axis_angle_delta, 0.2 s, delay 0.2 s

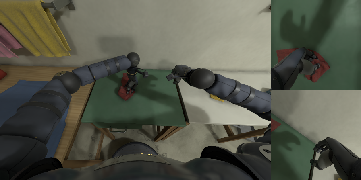R 491 -256 931, 25 -3 -97, 96 -10 26, 31, tips 15 24 124, 21 70 125, 4 70 125, -12 71 122, -27 73 110. L 483 24 829, -46 55 -70, -43 54 72, 0, tips 18 -44 122, 22 -60 125, 5 -50 127, -13 -50 121, -27 -52 109. Base. Head -3 54. Camera 124 -7 1343, 59 -3 -81, -6 -100 0

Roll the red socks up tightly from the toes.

right position: -0.1 0.1 0.1; rotation: -0.94 -0.32 0.13 0.1; gripper: 3.1; thumb: 0.0 0.0 -0.1; index: 0.0 0.0 0.0; middle: 0.0 0.0 0.0; ring: 0.0 0.0 0.0; little: 0.0 0.0 0.0
left position: 0.7 -0.7 -0.3; rotation: -0.76 -0.65 0.00 12.6; gripper: 1.7; thumb: -0.5 1.6 0.2; index: -0.2 -0.3 0.1; middle: -0.2 -1.5 -0.2; ring: 0.0 -1.4 0.0; little: 0.0 -1.3 0.0
base: 0.0 0.0 0.0
head: 0.2 -0.2
